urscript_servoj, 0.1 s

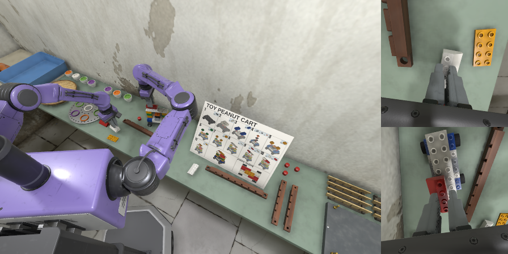R joints 98 34 76 75 -51 -99 -7, 599 -195 155, 0 0 -100, -97 23 0, 17. L joints 116 -14 19 74 -3 -50 94, 549 36 43, 0 0 -100, -74 67 0, 9. Torso joints 762. Base. Camera -151 -381 896, 61 -3 -79, -6 -100 0
servoj([1.7023, 0.5973, 1.3304, 1.3167, -0.8949, -1.7289, -0.1165]) # right
rq_move(210) # right
servoj([2.0279, -0.2479, 0.3340, 1.2831, -0.0547, -0.8811, 1.6491]) # left
rq_move(231) # left
set_torso([0.762])
set_base([0.000, 0.000, 0.0000])

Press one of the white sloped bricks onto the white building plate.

servoj([1.8038, 0.6795, 1.2773, 1.5274, -0.8560, -1.7258, 0.2032]) # right
servoj([2.1617, -0.1877, 0.3939, 1.3641, -0.0555, -0.9613, 1.5501]) # left
rq_move(255) # left
set_base([0.000, 0.000, -0.0001])
